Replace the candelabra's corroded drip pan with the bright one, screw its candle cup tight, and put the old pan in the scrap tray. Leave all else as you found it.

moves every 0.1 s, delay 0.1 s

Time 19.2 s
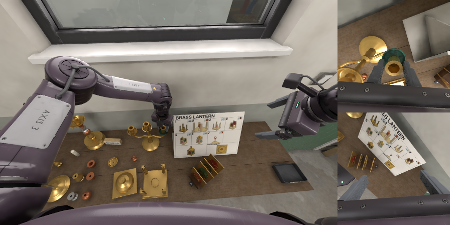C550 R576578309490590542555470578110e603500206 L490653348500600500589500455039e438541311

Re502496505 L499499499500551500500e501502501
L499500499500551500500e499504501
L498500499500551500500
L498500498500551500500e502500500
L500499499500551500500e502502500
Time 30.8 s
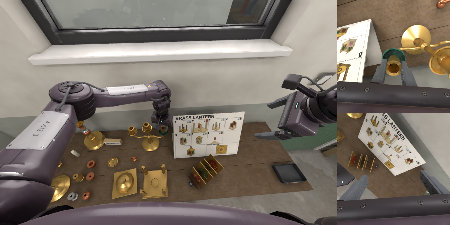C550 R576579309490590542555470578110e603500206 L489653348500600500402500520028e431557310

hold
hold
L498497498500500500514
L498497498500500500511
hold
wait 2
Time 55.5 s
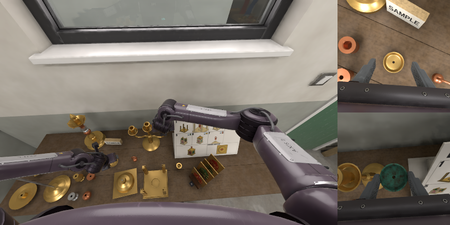C550 R490652348497589546600500507057e565576302 L410683314484591538592500539074e372563262

hold
L501508499
L501517500
L500519500
L500517500
L501515500
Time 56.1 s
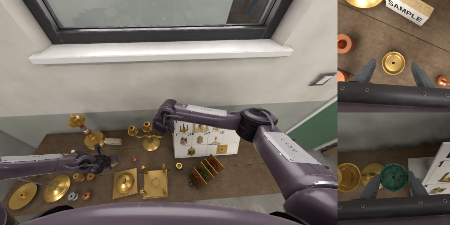C550 R490652348497589546600500507057e565576302 L410689314484591538592500539074e374566265

L501513500
L501510499
L501508499e503508501
L500504499e501506498
hold
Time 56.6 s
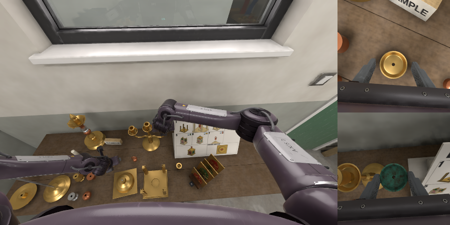C550 R490651348497589546600500507057e565576302 L410697315484591538592500539074e377570268

hold
hold
L501499499500500500470
hold
hold
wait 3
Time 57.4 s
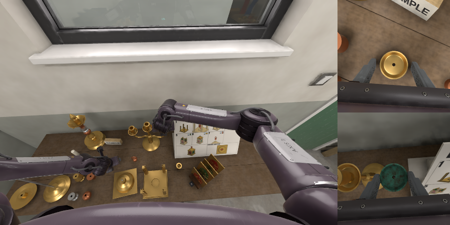C550 R490652348497589546600500507057e565576302 L410697315484591538592500539066e377571268

hold
hold
L501498499
L501491499
L501483500
L501477499
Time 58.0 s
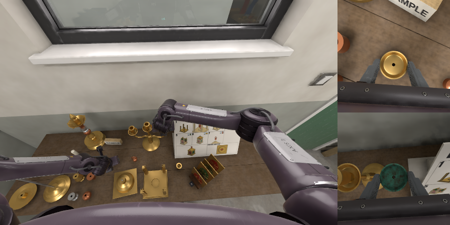C550 R490652348497589546600500507057e565576302 L410695314484591537592500539057e376570267

L501475499
L501483499
hold
hold
hold
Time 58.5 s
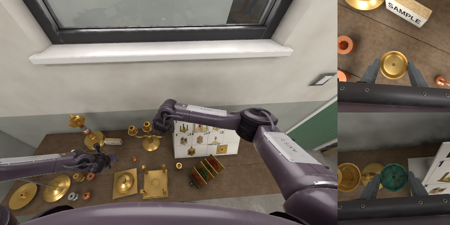C550 R490652348497589546600500507057e565576302 L410687315484591538592500539057e373565263

R501486499 L510492498500503500500
R503474496 L521483497500505500500
R514475488500501500500e511487503 L528477496500506500500
R526482479500502500500e521482502 L533474495500508500500
R537491472500502500500e529476500 L539471497500509500500
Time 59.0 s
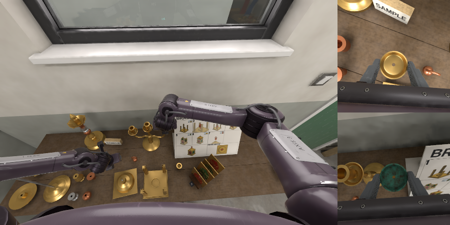C550 R494643345497589546600500506057e568572303 L419680314488591538595500531057e373564262

R543498469500503500500e532471498 L543470498500510500500
R548501471500503500500e535471493 L545470500500511500500
R550501475499503500500e540478487 L545472503500511500500
R552501480499503500500 L546475507500510501500
R553500484500503500500 L547476510500510501500e526505541
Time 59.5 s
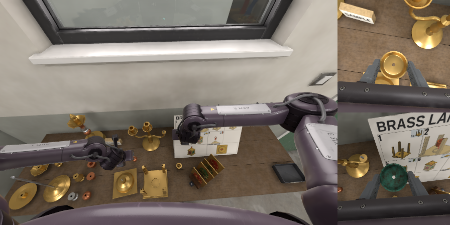C550 R518642331499589547600500501057e587559300 L442664314496591540599500512057e376564270

R555500489500503500500 L548478512500510500500e530503541
R555501494500503500500 L548480514500510500500
R553501499500503500500e543499454 L547484518500510500500
R551500503500503500500 L545487522500510500500
R545500505500503500500 L541492523500510500500
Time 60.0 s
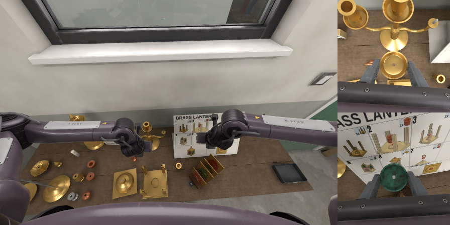C550 R547642327502589546600500495057e612556279 L467654323503591540600500492057e391566290

R535499505 L535495523500509500500
R519499503500501499500 L528497521501507499500
L522498517501506499500
L517499514500505500500
L513499510500503500500
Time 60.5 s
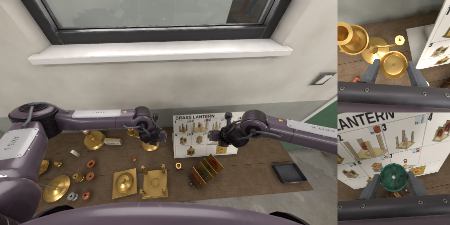C550 R559643329503589546600500493057e620555265 L484652334509591540598500478057e405567300

L507499505501502499500
hold
L499499498500500500500
hold
hold
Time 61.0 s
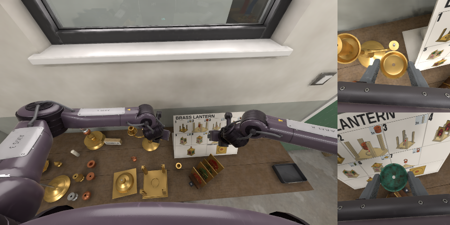C550 R559643329504589546600500493057e621555265 L487652336510591540597500476057e408567302

hold
hold
L498499498
R497499499 L497499498
hold
hold
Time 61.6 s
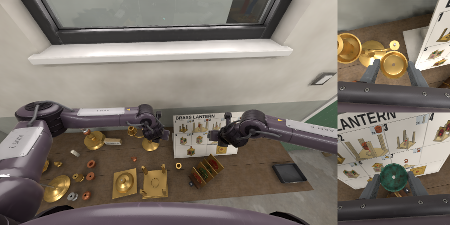C550 R559643329503589546600500493057e620555265 L487652336510591540597500476057e408567302

hold
L501500507
L503500515
L504500517
L503501515
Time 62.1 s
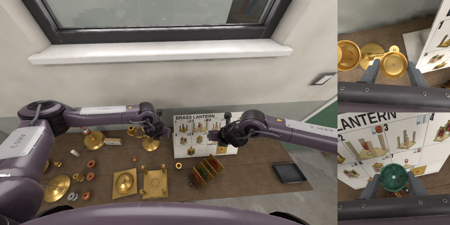C550 R559643329504589546600500493057e620555266 L488652341510591539597500476057e409567302

L502501511e506496504
L501500509e506497503
L501499508
L501500505
L500500502
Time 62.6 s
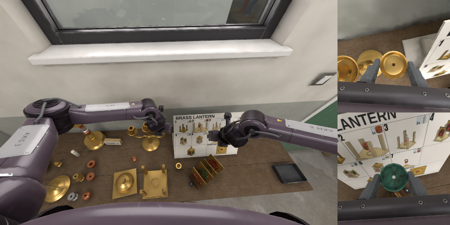C550 R559643329504589546600500493057e620555265 L490653347510591539597500476057e412567304

L499499500
hold
hold
L499501500
L499503500
L499504500
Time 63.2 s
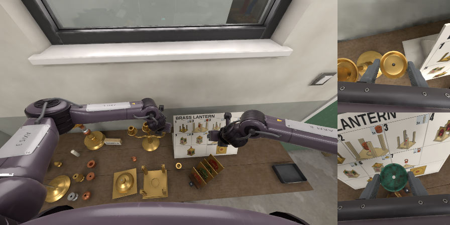C550 R559643329504589546600500493057e620555265 L490654348510591540597500476057e413567304

L499503499
L499502499
L499502499
hold
hold
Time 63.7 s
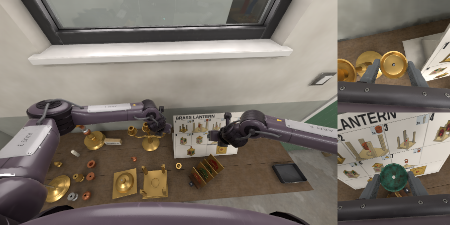C550 R559643329504589546600500493057e620555265 L490656348510591539597500476057e413568304

hold
L499503499
L499507499
L499508498
L499506498
L499503498
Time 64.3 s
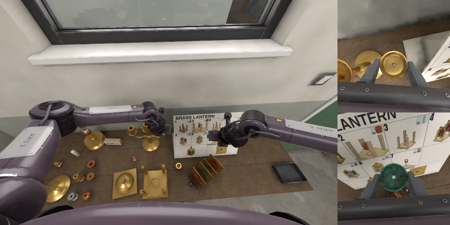C550 R559643329504589546600500493057e620555265 L490659348510591540597500476057e414569303

hold
L499499499
hold
L499500499500500500515
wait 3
L499497499
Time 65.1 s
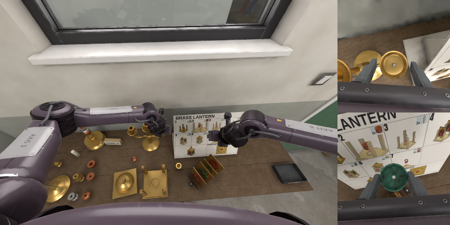C550 R559643329504589546600500493057e620555265 L490660348510591539597500476072e414570303

L500487498
L501478495500498499500
L505482486498493499500
L510490479496488499500
L514495474495485498500
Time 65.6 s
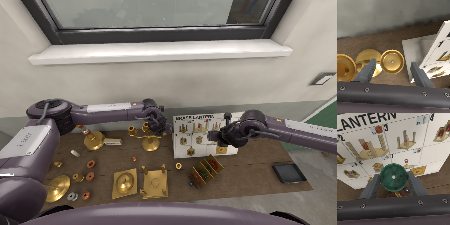C550 R559643329504589546600500493057e620555265 L491653345509592539598499480072e414568304

L515495471495484498500e522505506
L516495469495483498500e525496509
L516495470496483497500e528487510
L515495470495483497500e528484509
L514495470495483498500e528484508
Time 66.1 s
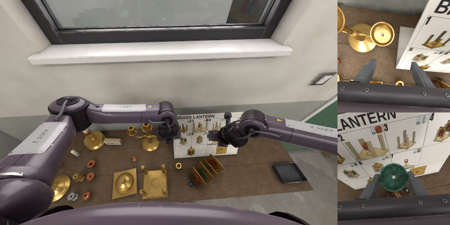C550 R559643329504589546600500493057e620555265 L499651330502595532599494511072e426567308

L514496470495483498500e529485506
L514497471495483498500e528486504
L514500473495483497500e526489502
L512503475494483497500e521492501
L509508479494483497500e516497500
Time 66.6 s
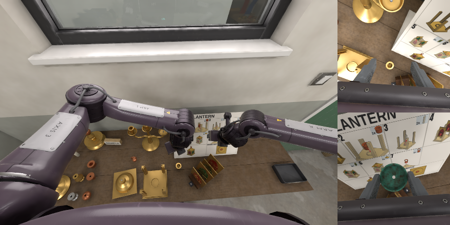C550 R559643329504589546600500493057e620555266 L508649315498597523590492543072e441559311

L507512483495483497500e515499499
L505518486495483498500e513501499
L504521489495483498500e511507498
L502525493495483497500e503513498
L501529496495483497500
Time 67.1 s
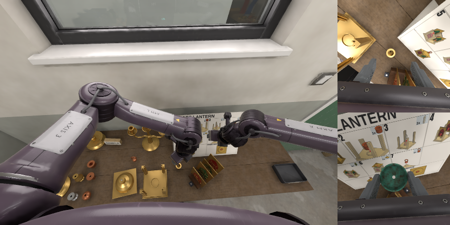C550 R558643329504589546600500493057e620555266 L512658306496599512571495570072e449559310

L499529497495485497500
L499526497496487497500
L499521498497489498500
L499517498498491499500
L499514498498492499500
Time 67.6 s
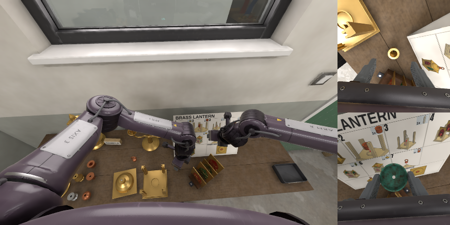C550 R558643329504589546600500493057e620555266 L512672305499600502549498587072e448569308

L499511499499494499500
L499506499499497499500
R499499499
hold
hold
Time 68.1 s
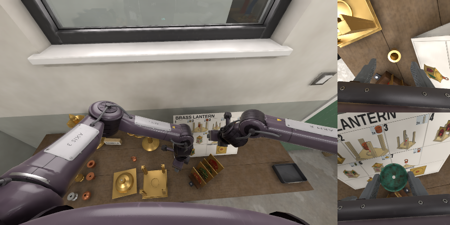C550 R558643329504589546600500493057e620555266 L512677305500600500541500591072e447573307

L499511499501500500474
L499523499
L499526498
L499522499
L499518499
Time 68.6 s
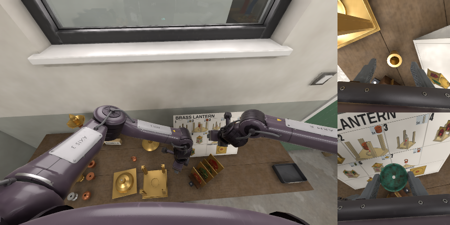C550 R559643329504589546600500493057e620555266 L512685305500600500541500591072e449578305

L499514499
L498507499
hold
L499499499
hold
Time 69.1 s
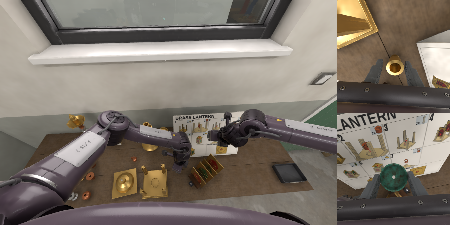C550 R559643329504589546600500493057e620555266 L512692305500600501541500591046e450581303

L499499500500500500460
L499499500500500500460
L499497501500500500460
L499488501500498499500e499492504
L499477500500495499462
L498468500500492500500
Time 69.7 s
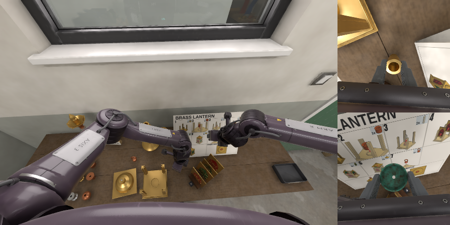C550 R558643329503589546600500493057e620555266 L512688305500600500539500592028e450580304

L497462501500490500500
L494459507500488500500
L492459513500485500500
L489461518499483500500
L487464521499483500500e487475506
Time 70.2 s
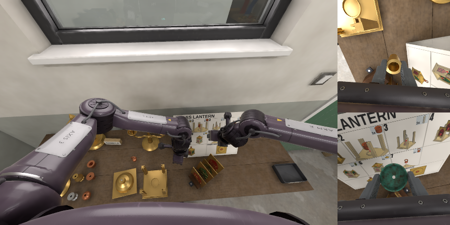C550 R559643329503589546600500493057e620555266 L510667310501600501516499599028e442571308

L485466523500483500500e491468507
L485468525500483501500e491469505
L484471526500483500500e490473503
L483473528500483500500e489473501
Re500501501 L481476529500483500500e493472501
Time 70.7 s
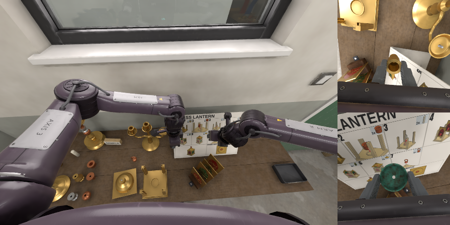C550 R559643329504589546600500493057e620555265 L502650324500600500483500599028e435556311

L481479530500484500500e497473499
L482485529500485500500e498484499
L484491527501487500500e497494499
Re500499502 L486496523501489500500
L487498519500491500500
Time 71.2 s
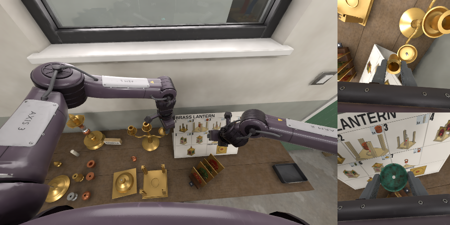C550 R559642329503589546600500493057e620555265 L493641340500600500456500590028e431544310

L489500515500492500500
L492501511501491500500
L495499506501481500500
L498499501500470500500e502502501
L499499498500465500500
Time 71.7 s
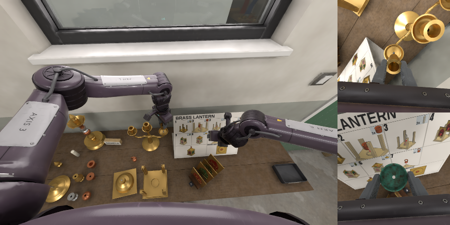C550 R559643329504589546600500493057e620555265 L489643347500600500433500575028e430546310

L499499498500464500500e504499500
L499499498500464500500
L499498499500467500500e501503501
L498499499500479499500
hold
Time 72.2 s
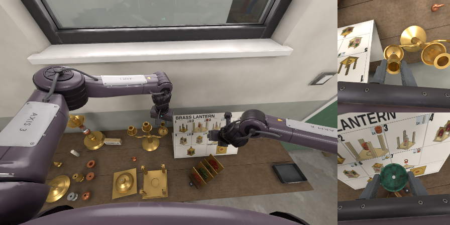C550 R559643329503589546600500493057e620555265 L489642347500600500402500520028e430547310

hold
hold
L500503499
L500508499
L499510499
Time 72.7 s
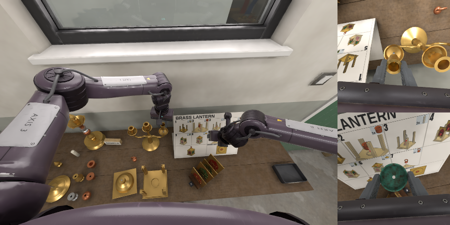C550 R559643329504589546600500493057e620555265 L490644347500600500402500518028e430547310

L498509499
L498507499
L499504499
L499503498
L499503498
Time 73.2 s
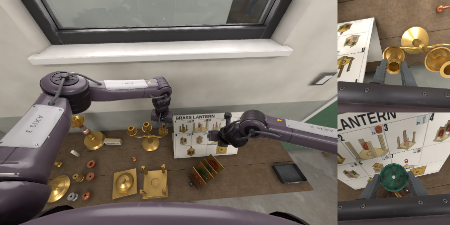C550 R559643329504589546600500493057e620555265 L490648347500600500402500518028e431550310

L499503499
L499502499
hold
hold
hold
L499501499
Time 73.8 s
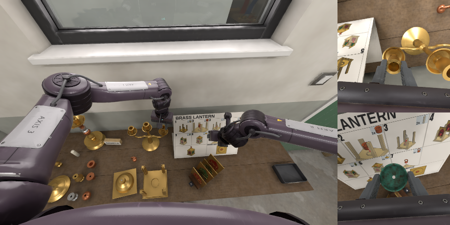C550 R559643329504589546600500493057e620555265 L490650347500600500402500518028e431551310

L499503499
L499504498
L499503498500503500500
L499501499500523500500e507494501
L499500499500544500500
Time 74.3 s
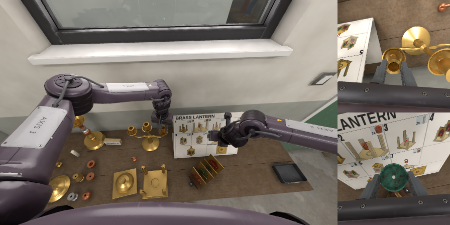C550 R559643329504589546600500493057e620555265 L490651347500600500403500524028e432552310

L499500499500553500500
L499500499501554500500e511485500
L499500499501555500500
L499500499500555500500
L498499499500555501500
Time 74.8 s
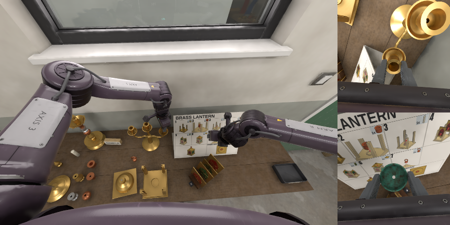C550 R559643329504589546600500493057e620555266 L490651348501600500468500595027e436544311

L498499499501555501500e507495500
L498500499501555500500e503499500
L498500499500554500500e502501500
L499500499500554500500e502502500
L499500499500555500500e502501500
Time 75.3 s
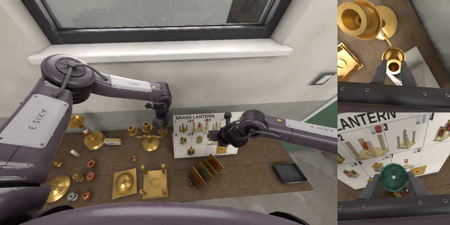C550 R559642329503589546600500493057e620555266 L489651348500600500566500575027e438540311

L499500499500555500500e503500500
L499500499500555500500e502503501
L499500499500555500500e501505501
L499500499500555500500e503500500
L499500499500555500500e504500500
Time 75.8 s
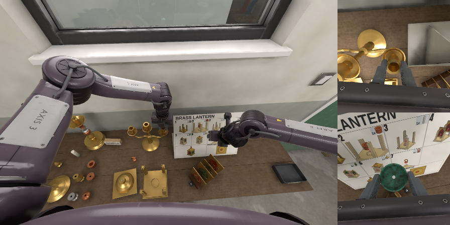C550 R559643329504589546600500493057e620555266 L490652348500600500598500480027e438541311

L499500499500555501500e502502500
L499500499500555500500e500506501
L498500499500555500500e500505501
L498500499500555501500e504500500
L498500499500554501500e505500500
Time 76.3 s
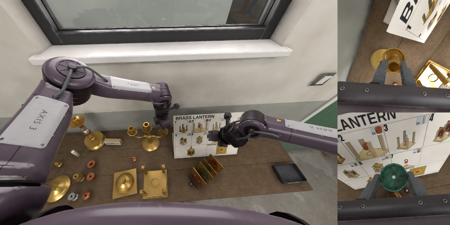C550 R559643329504589546600500493057e620555266 L490652347500600500532500405027e437542311

L499500499500555500500e503501500
L499500499500551500500
L499500499500532500500
hold
hold
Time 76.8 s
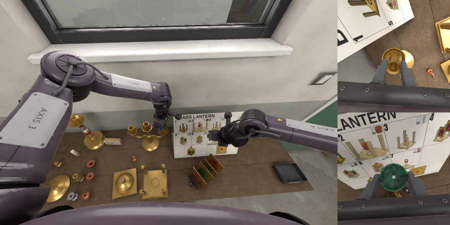C550 R559642329504589546600500493057e620555266 L490651348500600500454500411027e439539311

L498500499500500500500
hold
L498500499500500500514
L499500499500500500512
hold
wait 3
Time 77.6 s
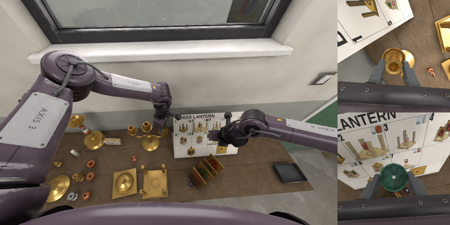C550 R559642329504589546600500493057e620555265 L490651347500600500454500411039e439538310

L499499498500496500500
L499499498500477500500
L498499499500456500500
L498499499500447500500
L498500499501445500500
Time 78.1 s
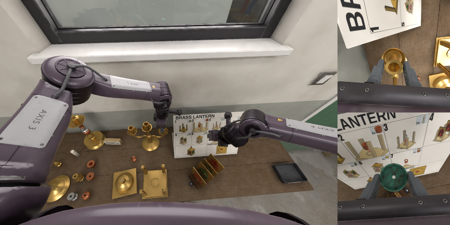C550 R559642329503589546600500493057e620555265 L489651347500600500497500400039e437541311

L499500499501445500500
L499500498500445500500
L499500498500445500500
L499500499500445500500
L499499499500445500500
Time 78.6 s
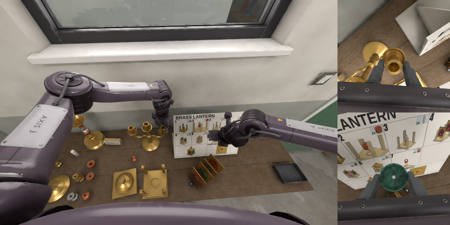C550 R559642329504589546600500493057e620555265 L489651347500600500585500447039e433551311

L499500498501445500500e501509500
L499500498501445500500e502504500
L499499499500446500500e502501499
L498500499500445500500e503501500
L499499499500445500500e503500500
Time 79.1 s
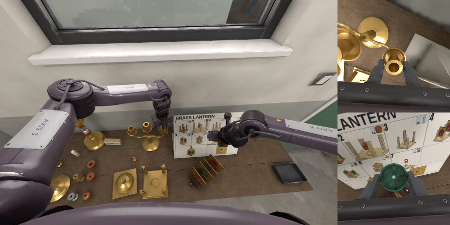C550 R559643329504589546600500493057e620555265 L489652347500600500588500547039e431556310

L499499498500446500500e504501501
L499499499500445500500e503501500
L499500499501445500500e501501499
L499500498501445500500e502501500
L499500498500445500500e503501500
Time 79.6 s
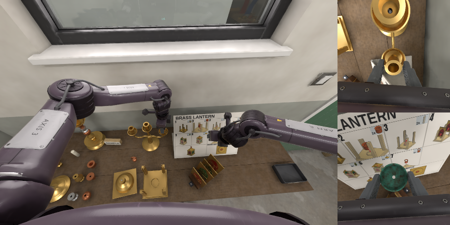C550 R559643329504589546600500493057e620555265 L490652347500600500504500600039e431556310

L499499499500445500500e502500499
L499499499500446500500e503503500
L499499499500445499500e501502500
L499500499500445499500e501503500
L499499499500449500500
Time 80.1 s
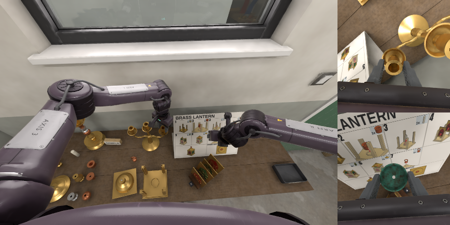C550 R559643329504589546600500493057e620555265 L490652347500600500415500553039e431556310

L499500498500468500500
L499500498500489500500
hold
hold
L499499499500501500461
hold
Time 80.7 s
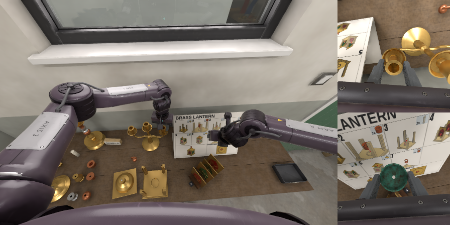C550 R559643329504589546600500493057e620555265 L490652347500600500401500517039e431558310

hold
L498499498
hold
hold
L499499498501503500500e502496500
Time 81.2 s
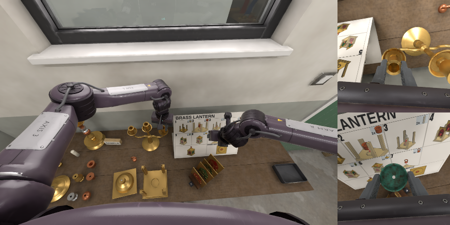C550 R559643329504589546600500493057e620555265 L490652347500600500402500518027e431558310

L499499498500523500500e506485501
L499499498500544500500
L499499498500553500500e509483502
L499499499500555500500
L498499499500555500500
